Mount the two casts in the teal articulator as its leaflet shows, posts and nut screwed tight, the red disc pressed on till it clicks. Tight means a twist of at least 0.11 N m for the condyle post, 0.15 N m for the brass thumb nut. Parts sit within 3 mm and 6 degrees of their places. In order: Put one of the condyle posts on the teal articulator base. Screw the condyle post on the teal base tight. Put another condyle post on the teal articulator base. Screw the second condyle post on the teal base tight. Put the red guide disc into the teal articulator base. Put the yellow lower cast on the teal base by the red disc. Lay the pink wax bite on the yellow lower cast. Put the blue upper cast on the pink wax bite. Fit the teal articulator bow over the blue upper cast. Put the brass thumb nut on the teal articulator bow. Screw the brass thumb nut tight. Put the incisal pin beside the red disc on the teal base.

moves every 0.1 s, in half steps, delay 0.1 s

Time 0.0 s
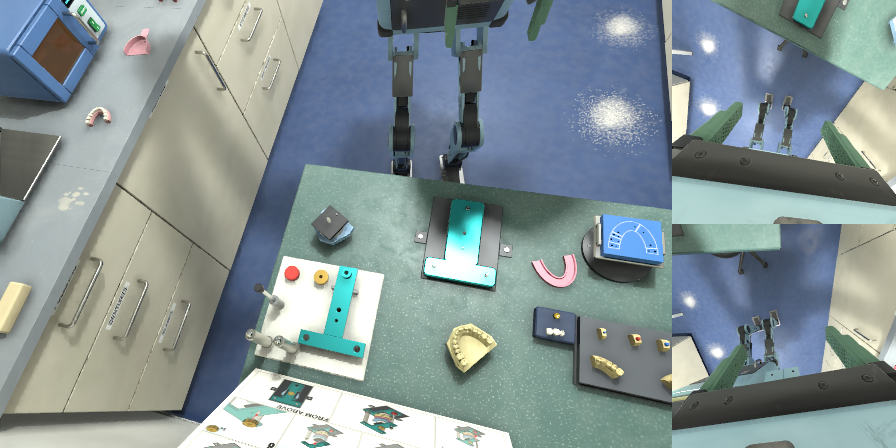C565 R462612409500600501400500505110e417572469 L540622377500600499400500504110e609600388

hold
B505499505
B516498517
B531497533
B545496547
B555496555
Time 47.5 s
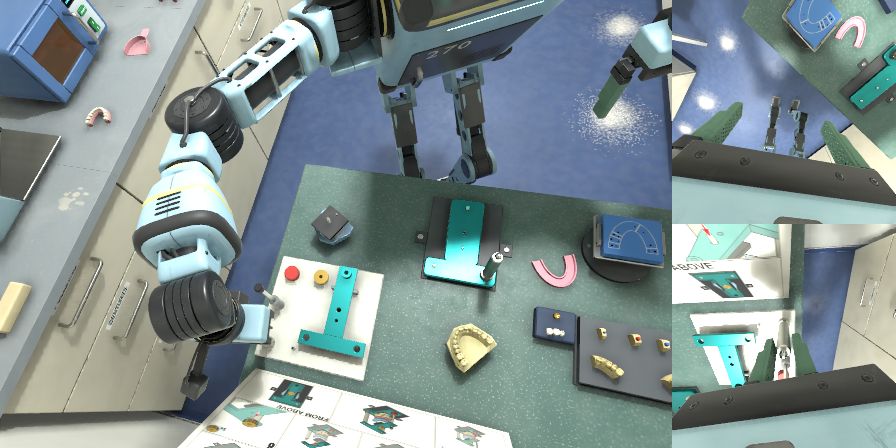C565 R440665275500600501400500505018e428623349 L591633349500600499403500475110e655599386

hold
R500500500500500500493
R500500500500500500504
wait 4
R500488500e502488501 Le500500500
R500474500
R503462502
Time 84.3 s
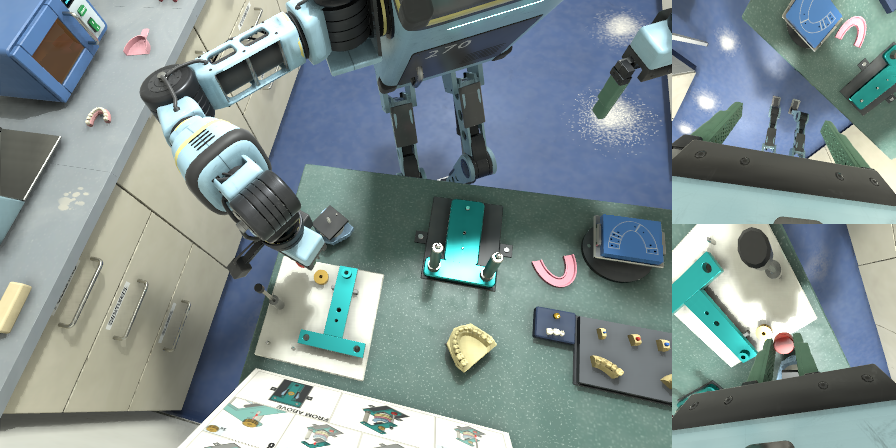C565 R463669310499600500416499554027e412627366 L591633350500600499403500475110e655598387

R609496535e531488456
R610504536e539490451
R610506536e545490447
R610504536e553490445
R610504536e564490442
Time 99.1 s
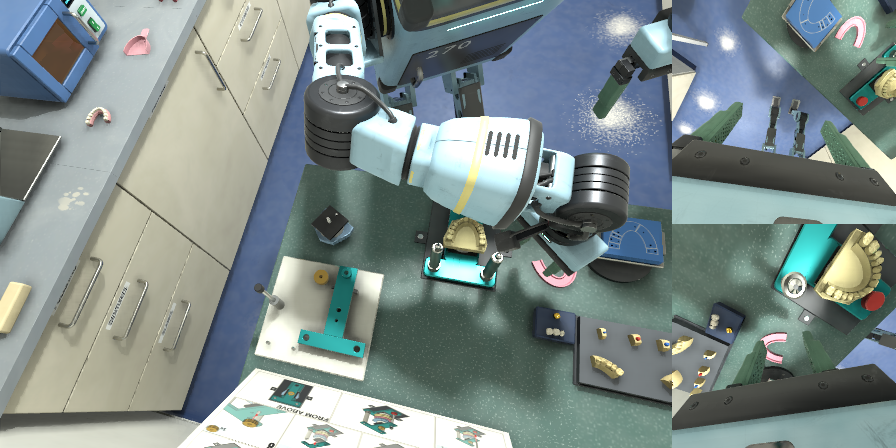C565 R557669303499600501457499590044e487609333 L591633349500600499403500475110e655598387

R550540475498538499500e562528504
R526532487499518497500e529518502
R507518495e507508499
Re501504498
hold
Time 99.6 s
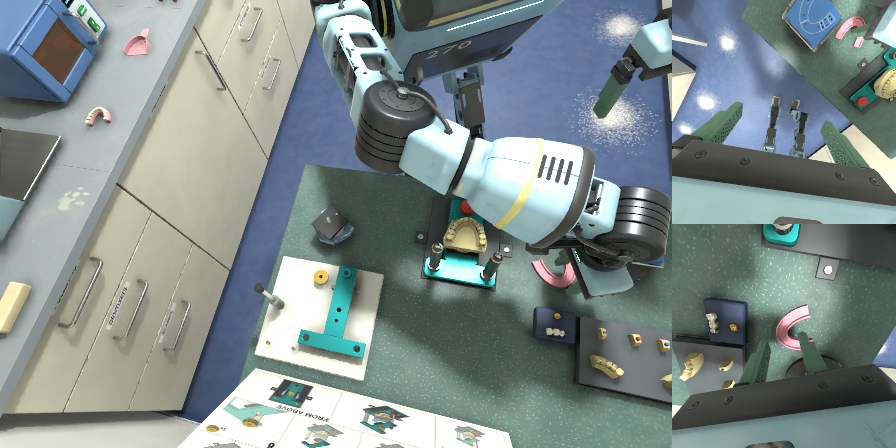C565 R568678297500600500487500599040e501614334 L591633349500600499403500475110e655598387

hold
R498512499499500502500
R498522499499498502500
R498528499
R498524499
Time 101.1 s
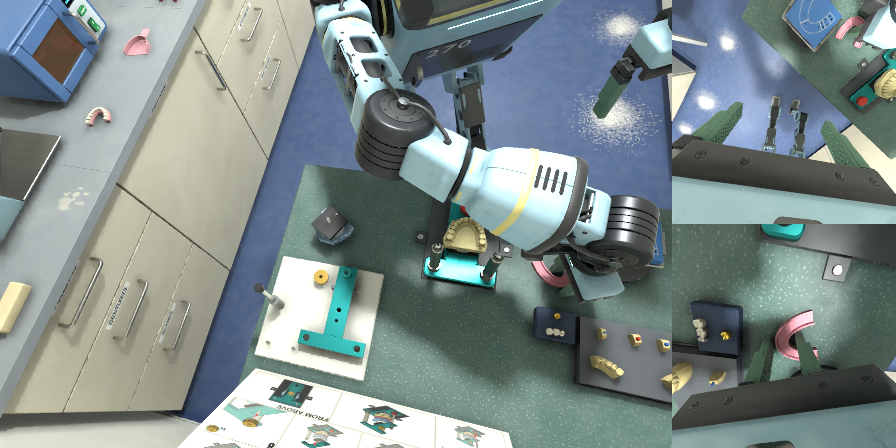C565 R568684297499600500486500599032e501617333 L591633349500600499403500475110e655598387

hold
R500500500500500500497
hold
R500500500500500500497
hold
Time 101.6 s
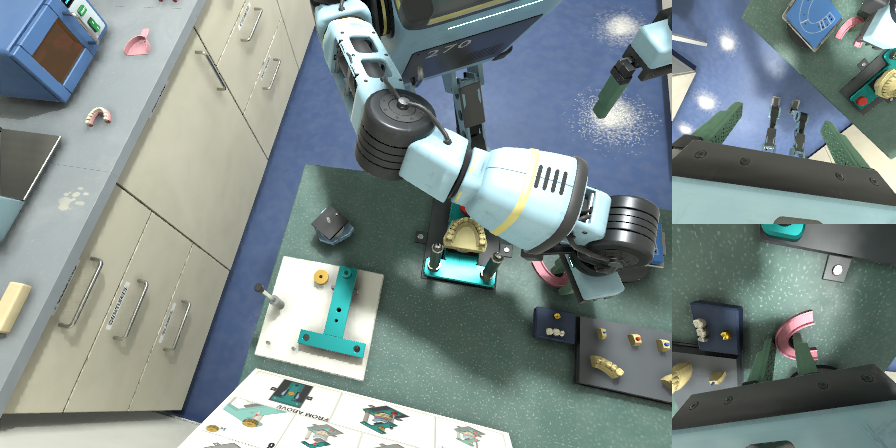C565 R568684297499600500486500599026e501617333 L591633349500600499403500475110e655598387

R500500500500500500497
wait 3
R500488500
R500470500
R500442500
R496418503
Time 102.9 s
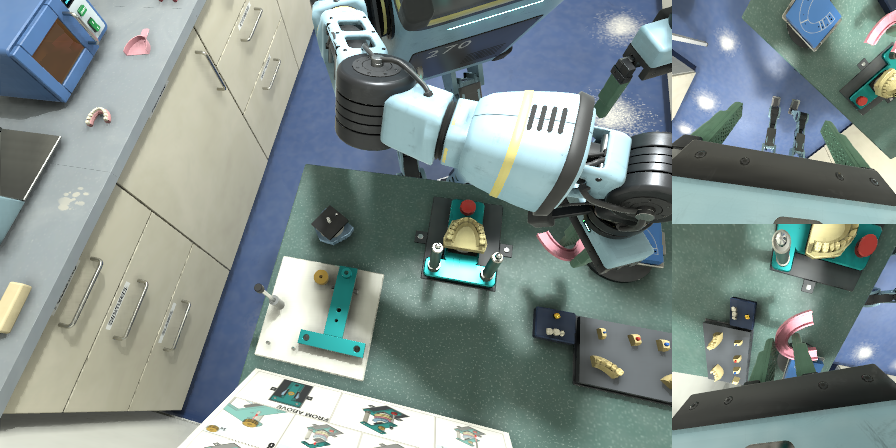C565 R562654302500600499467501594023e493602336 L591633350500600499403500475110e655598387

R469474522500416500500e460492498
R472480521502412501500e463494500
R470484520502412501500e464500498
R470488520500410500500e463504497
R469492519500410500500e463506497
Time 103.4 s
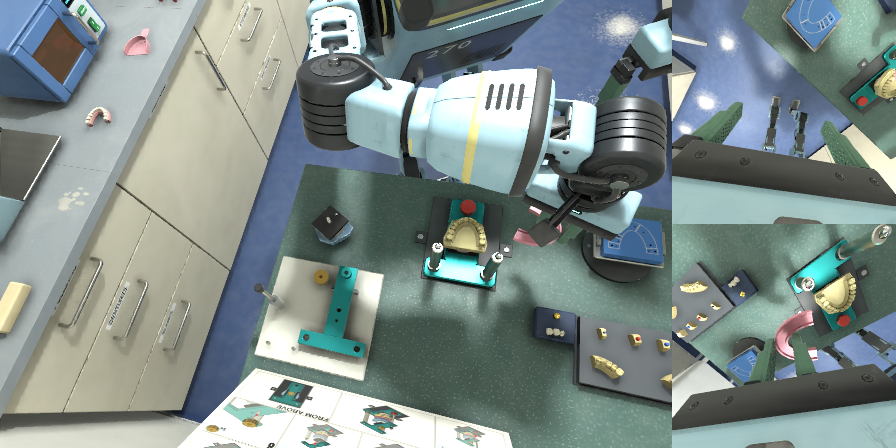C565 R554649307500600500409500541023e482601335 L591633350500600499403500475110e655598387

R468492521500412500500e464504498
R469494522502412501500
R469496522501410503500
R468498521499410502500
R469500519500412500500e466512499
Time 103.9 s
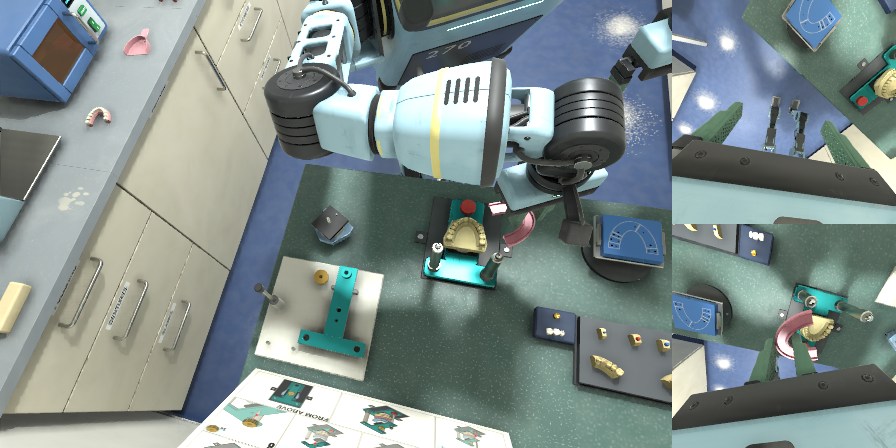C565 R546647312499600500405499468023e474603335 L591633349500600499403500475110e655598387

R470502520502412501500e470508501
R470506520502412501500
R470512520499414502500
R465526522499426502500
R461542524502442501500
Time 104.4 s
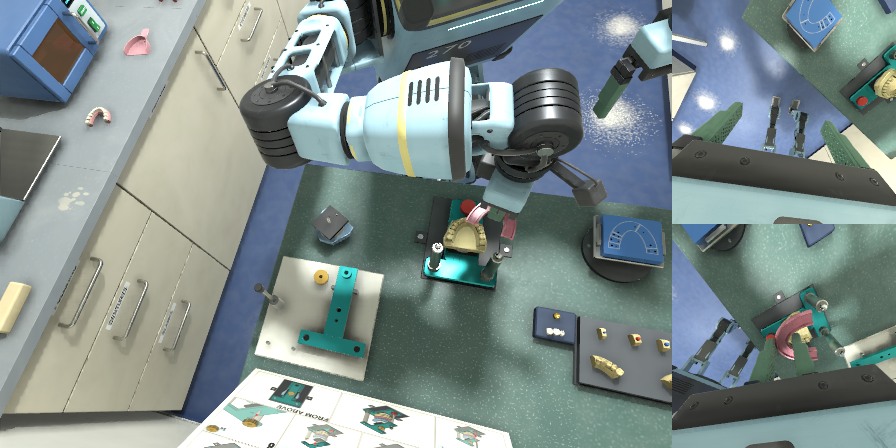C565 R538649318499600500458499409023e465607335 L591633349500600499403500475110e655598387

R465562522502468501500e460530503
R475574516e467530502
R488564509
R496540503500500500500
R500520500
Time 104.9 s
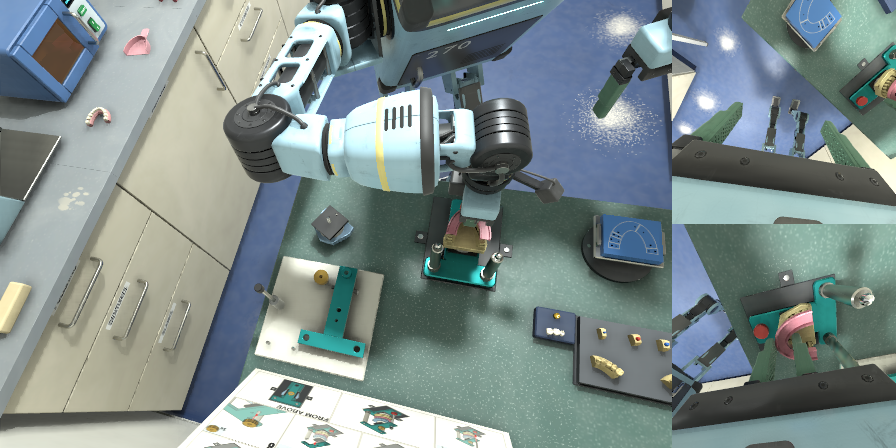C565 R531665322498600500477500403023e456615335 L591633349500600499403500475110e655598387

hold
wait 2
R500502500
R500506500
R500508500498500499500
R500506500
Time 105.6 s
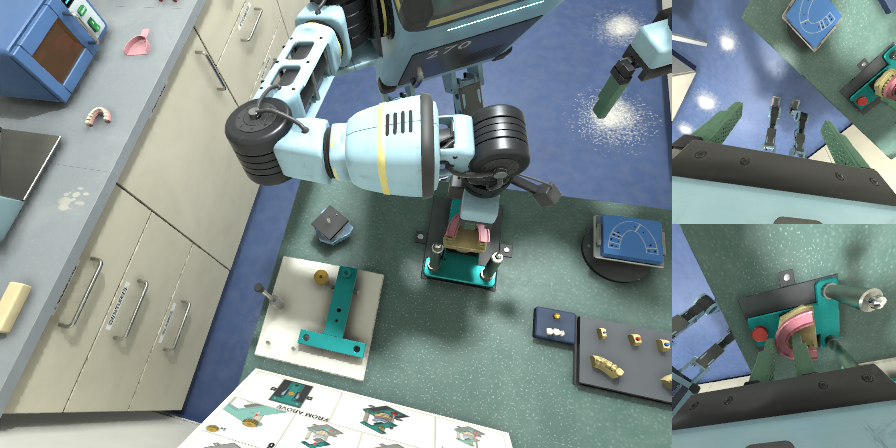C565 R531667322498600500477500403023e456617335 L591633349500600499403500475110e655598387

R498506499
R498506499
R500506500
R500506500
R500500500
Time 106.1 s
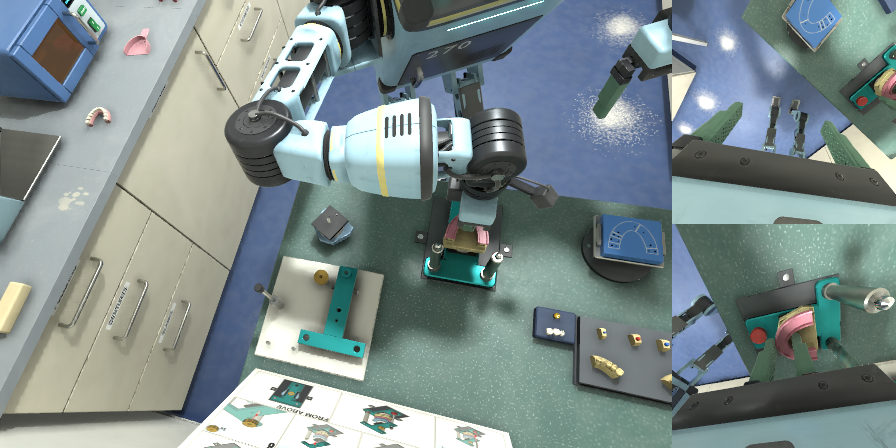C565 R531669322499600500477499403023e456618335 L591633350500600499403500475110e655598387

hold
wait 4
R500500500500500500512
hold
hold
hold
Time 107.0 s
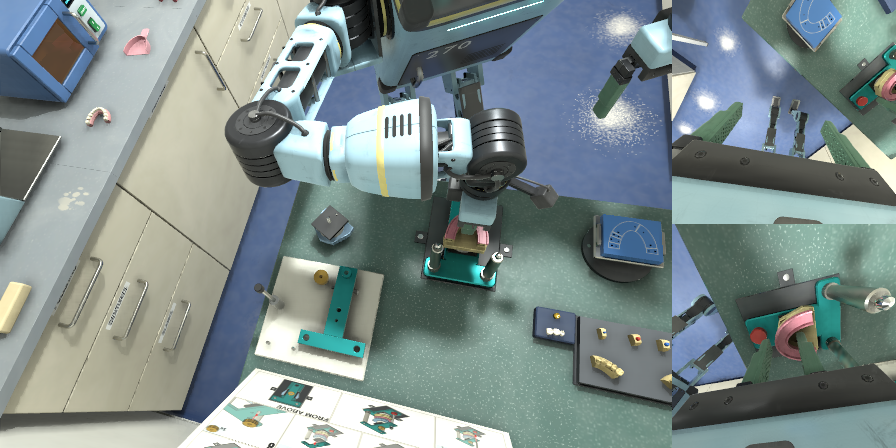C565 R531669322499600500477499403035e456618335 L591633349500600499403500475110e655598387

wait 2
R495490502
R485480503500498500507
R457476503500486500500
R428480506500470500510
R401488509500456500500
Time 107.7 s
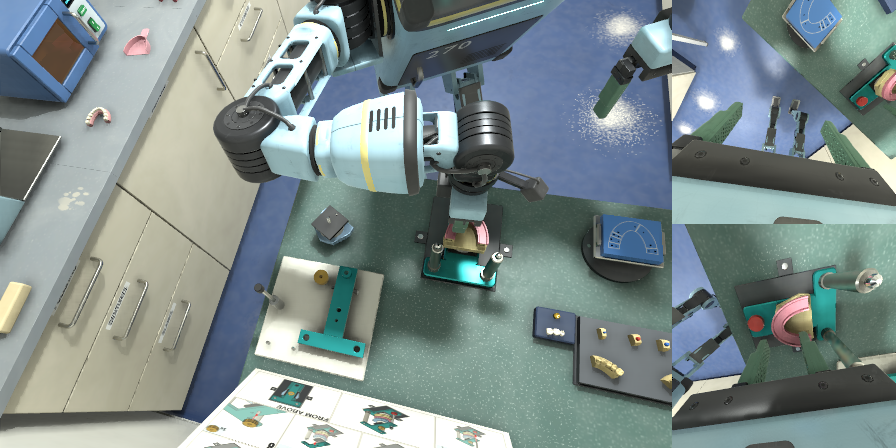C565 R525665323499600500484499401048e452617336 L591633349500600499403500475110e655598387

R387496510500444500508e399514554
R381500512500436500500e401516564
R381500512500432500508e402518574
R381500512500432500500
R384500511500436500505
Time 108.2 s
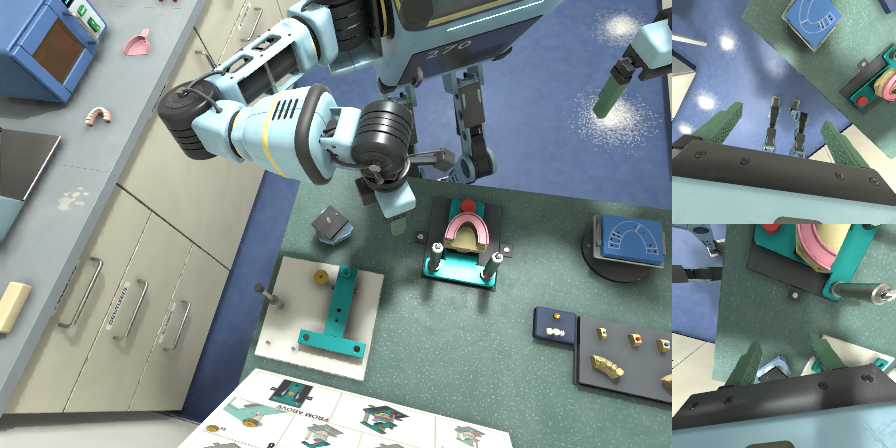C565 R491664326500600499544499410065e421622356 L591633349500600499403500475110e655598387

R394502510499448502500
R411500508499460502500
R437500506501474503500
R461500504502486501500
R483500502
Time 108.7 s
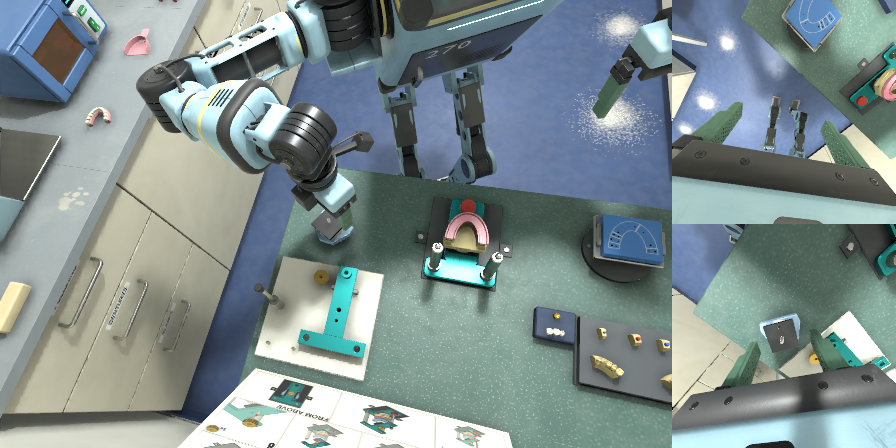C565 R471664328500600500570500429070e409626370 L591633350500600499403500475110e655598387

R496500500500500500503
R500500500
hold
hold
hold
R499510497501498503500
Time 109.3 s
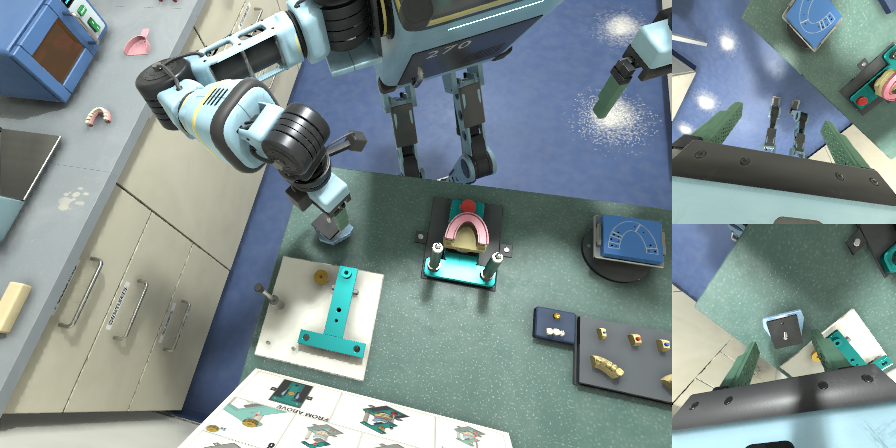C565 R470664328501600500571500429073e408627372 L591633349500600499403500475110e655598387

R497522496501496503500
R497538496
R499546497
R500540500
R500528500
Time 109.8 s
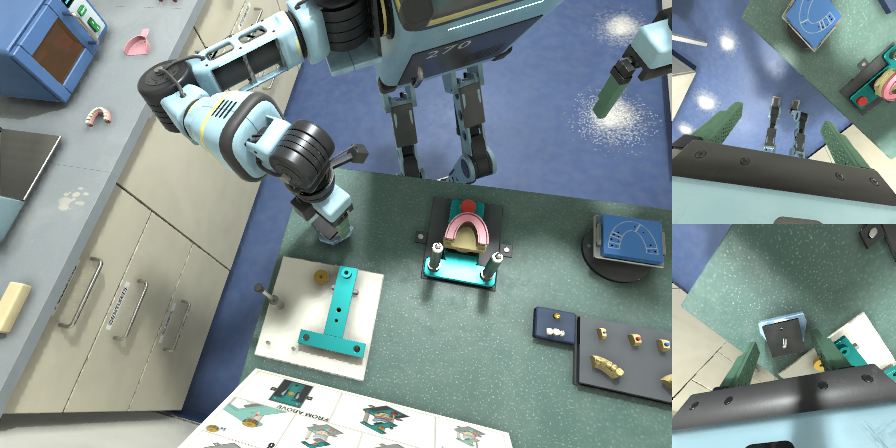C565 R469673328499600501572501431073e408629372 L591633349500600499403500475110e655598387

R500514500
hold
hold
R500500500500500500468
hold
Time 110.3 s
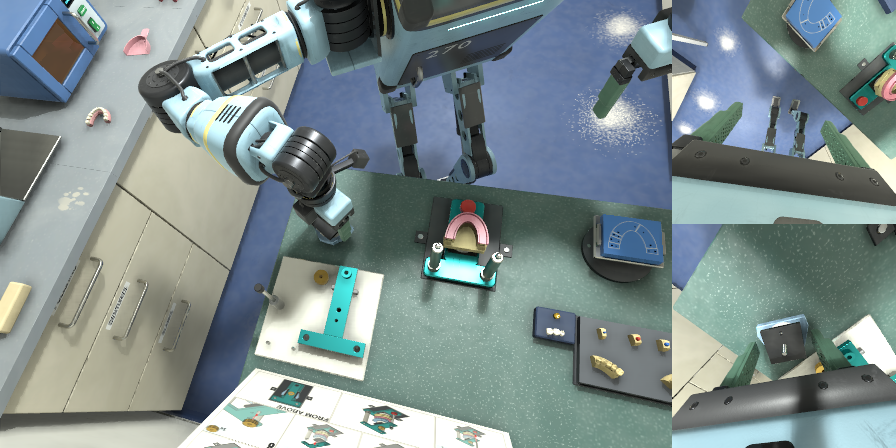C565 R469675328499600500572501431072e408629373 L591633349500600499403500475110e655598387

hold
hold
hold
hold
R510494499500508500500
R524486495500518500500
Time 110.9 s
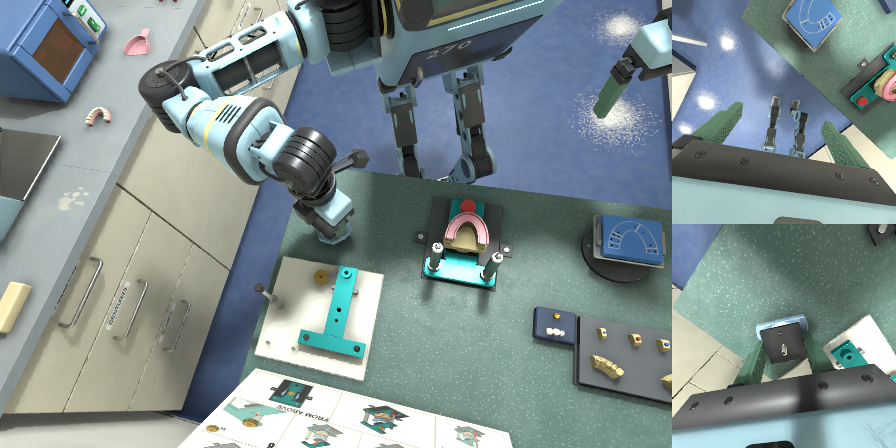C565 R469675328499600500572501430050e408629373 L591633349500600499403500475110e655598387

R546472491500538500500
R563460489500560500500e536476447 Le498500499
R570456489501574498500e543472444
R569456488501582498500e546472446
R565460490500586500500e546474450
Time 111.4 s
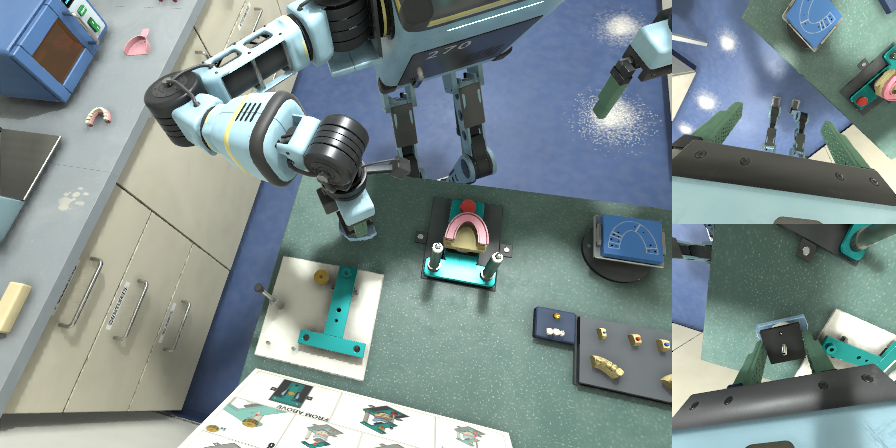C565 R485665325500600501522501402050e418624359 L591633349500600499403500475110e655598387

R561462488500588500500e545472456
R559466489501588498500e544472463
R558464491500588500500e544470465
R557464493500588500500e548470467
R556464490498588499500e548466472
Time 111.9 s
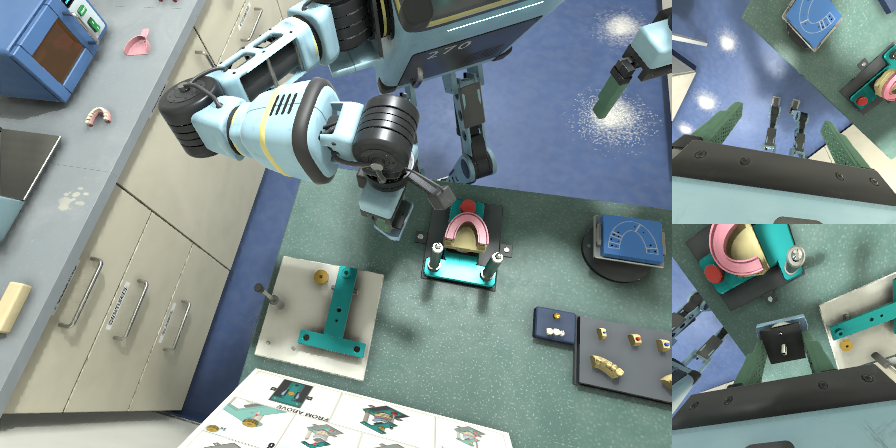C565 R501655322499600500444500417050e431616348 L591633349500600499403500475110e655598387

R559466489500588500500
R560464490500588500500
R563466489500588500500
R563470489500586500500e556466481
R563482489500586500500e557468484
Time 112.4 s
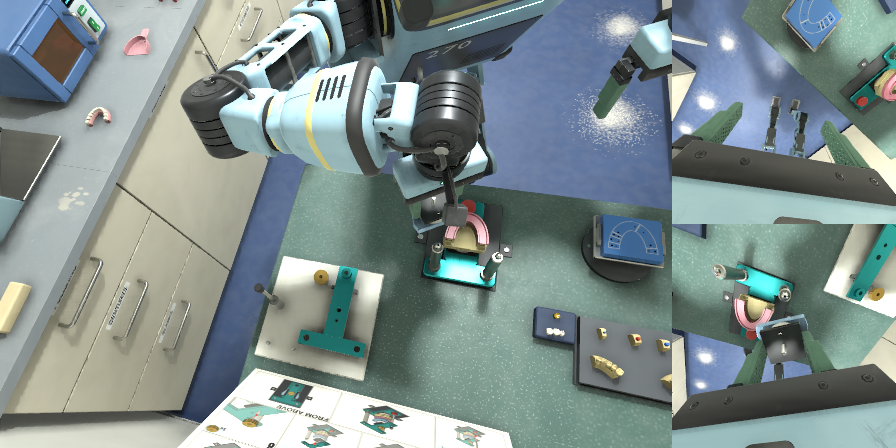C565 R518646319499600500401499484050e446607341 L591634349500600499403500475110e655598387

R560498490500580500500e554478484
R551526491500552500500e543496485
R538548494e528510486
R521548496498504499500
R507532499
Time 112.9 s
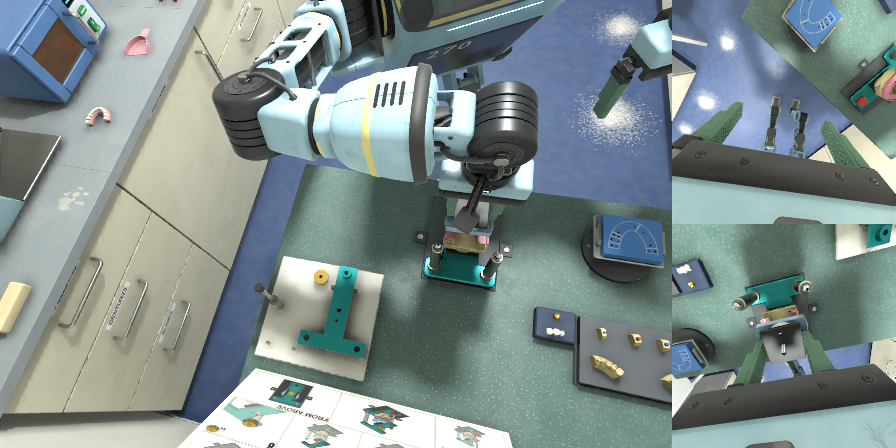C565 R530654317498600500403498523050e456606337 L591633349500600499403500475110e655598387

R500516500
hold
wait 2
R500500500
R500504500503500499500
R500508500
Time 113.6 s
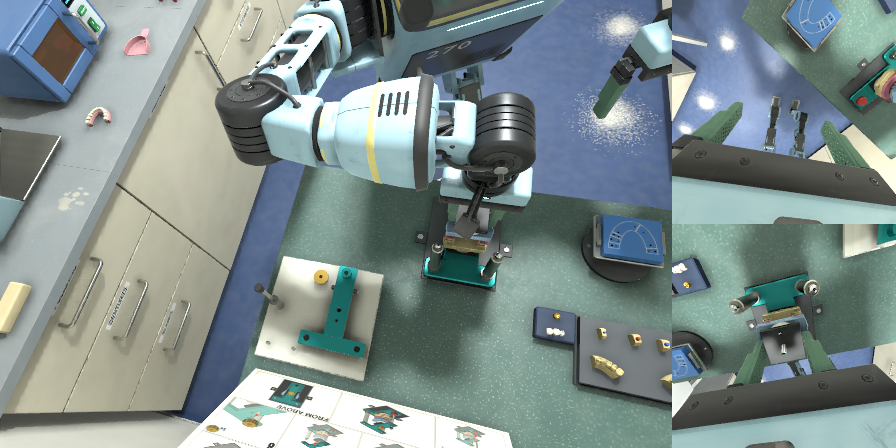C565 R530656317499600500403499523050e456608337 L591633349500600499403500475110e655598387

R500508500
R500506500
R500506500
R500506500
R500506500
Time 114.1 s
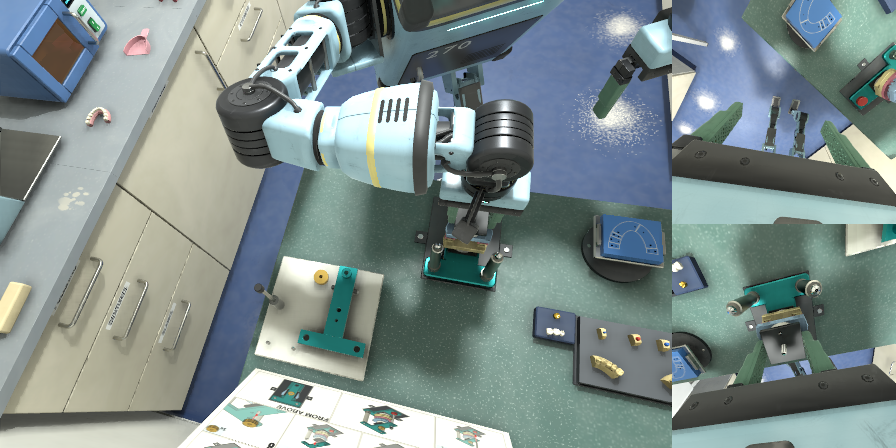C565 R530658317499600501403499523050e456609337 L591633349500600499403500475110e655598387

hold
hold
R498504499500500500518
hold
hold
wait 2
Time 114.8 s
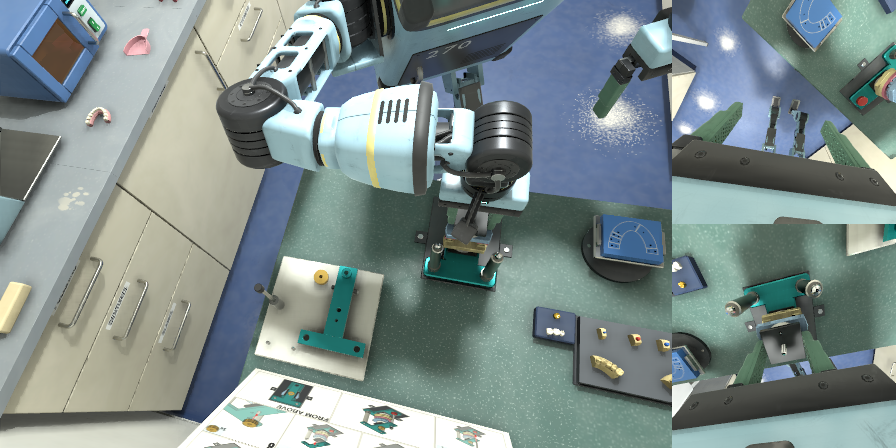C565 R530658317499600501403499523050e456609337 L591633350500600499403500475110e655598387

R500502500
hold
hold
hold
hold
R498488499
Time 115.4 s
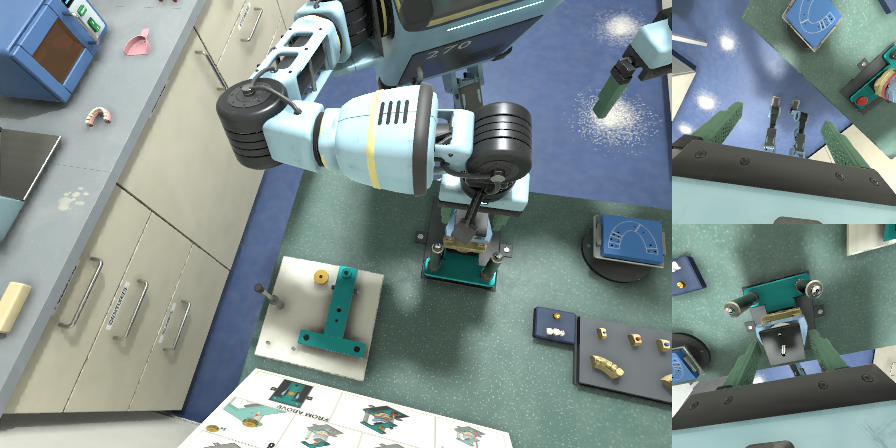C565 R530659317499600501403499523068e456609337 L591633349500600499403500475110e655598387

R497476498
R484458491
R469448483500500500497
R442456468
R418476454e450502520
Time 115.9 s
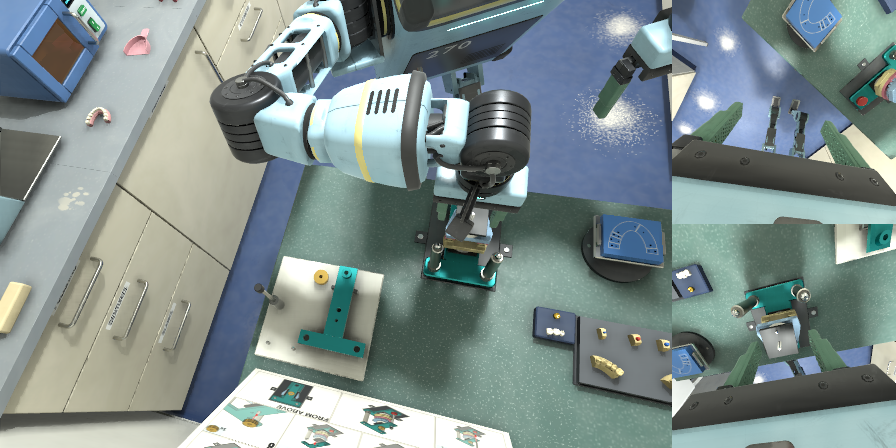C565 R526651315499600501403499523065e454606338 L591633350500600499403500475110e655598387

R406498448e444510522
R402512446500500500496e443516523
R401522447
R401522447
R402526446
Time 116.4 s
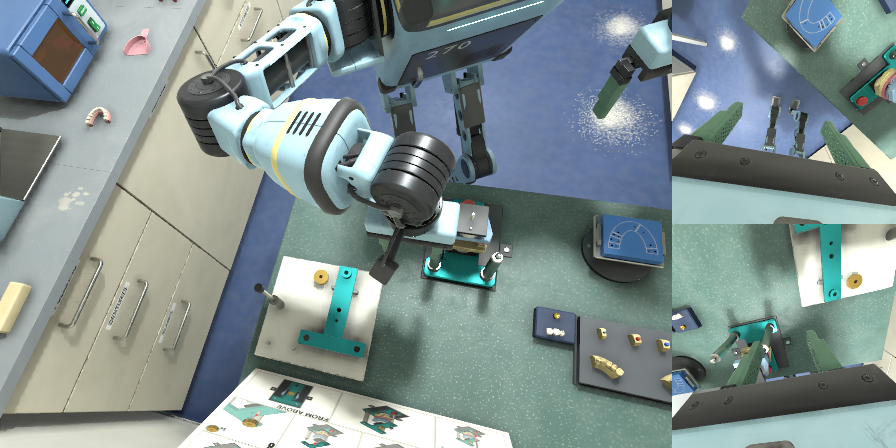C565 R502650302500600501403499523061e440610344 L591634349500600499403500475110e655598387

R404530447500500500496
R411542450e471522516
R420554455e478520511
R441564467
R463566480
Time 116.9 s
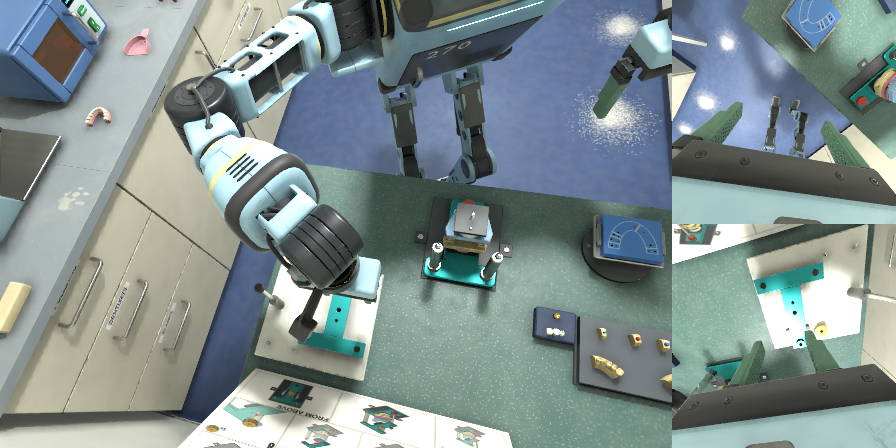C565 R477660288500600502403500523057e431617348 L591633350500600499403500475110e655598387

R483554490
R495532497
R500514500
hold
hold
